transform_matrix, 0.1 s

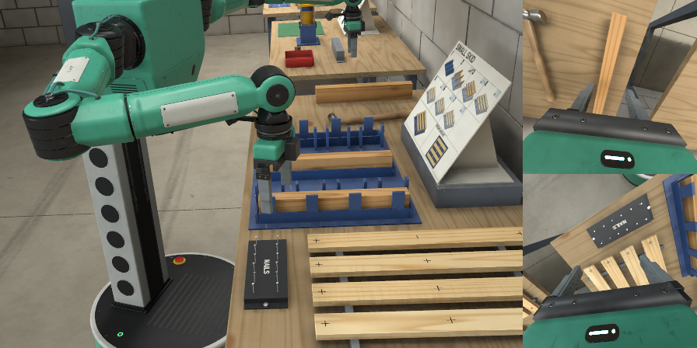R 556 -432 234, 0 0 -100, 0 100 0, 110. L 462 778 193, 1 0 -100, -36 93 0, 62. Base. Camera 874 -1326 749, -32 83 -45, 94 33 -6
right matrix: -1.000 0.000 -0.004 0.556 0.000 1.000 -0.003 -0.432 0.004 -0.003 -1.000 0.234; gripper: 0.110
left matrix: -0.933 -0.360 0.007 0.462 -0.360 0.933 -0.002 0.778 -0.006 -0.004 -1.000 0.193; gripper: 0.062
base: 0.000 0.000 0.000

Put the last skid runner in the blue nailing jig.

left matrix: -0.937 -0.348 0.005 0.472 -0.348 0.938 -0.003 0.778 -0.004 -0.004 -1.000 0.164
